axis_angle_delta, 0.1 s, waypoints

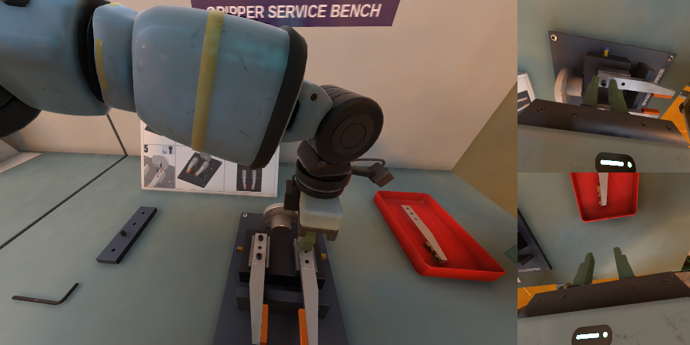R 355 -358 154, -1 -1 -100, 1 -100 1, 36. L 424 -83 93, 0 0 -100, -99 16 0, 18. Base. Head 0 35. Camera 225 0 373, 82 0 -57, 0 -100 0

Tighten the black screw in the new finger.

right position: 0.0 0.0 0.0; rotation: 0.65 -0.06 0.76 0.2
left position: 0.0 0.0 -0.1; rotation: 0.00 0.00 -1.00 18.8; gripper: 0.0
base: 0.0 0.0 0.0
head: -0.6 0.1
